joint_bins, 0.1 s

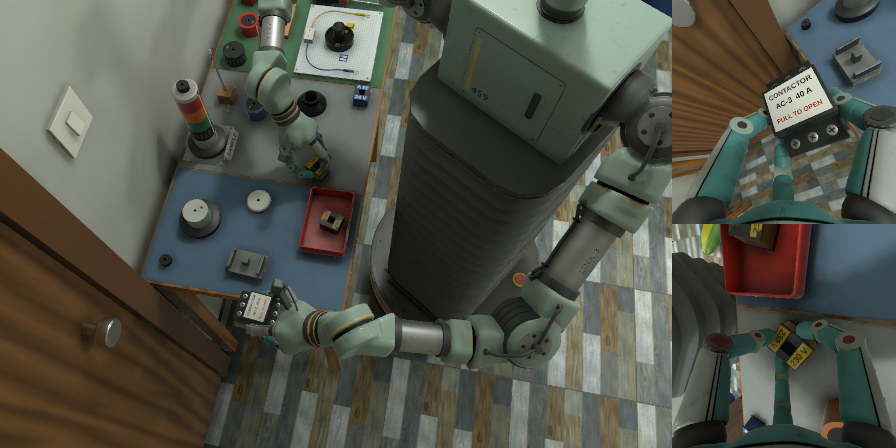R joints 0 73 -29 122 -113 72 -85, 280 -293 34, -4 50 -87, 8 -86 -50, 33, tips 0 -20 143, 25 10 145, -25 10 145. L joints 53 12 -56 77 -136 59 -121, 634 -92 131, 39 -69 -61, -87 -49 0, 32, tips 0 57 146, 4 -6 146, -5 -6 146. Torso joints 423. Base. Camera 687 216 1146, -27 -31 -91, -70 71 -3

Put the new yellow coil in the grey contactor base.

128 131 130 131 130 128 130 32 128 128 128 128 128 128 128 128 128 128 128 128 128 128 128 128 83 128 128 128 128 128 128 128 128 128 128 128 128 128
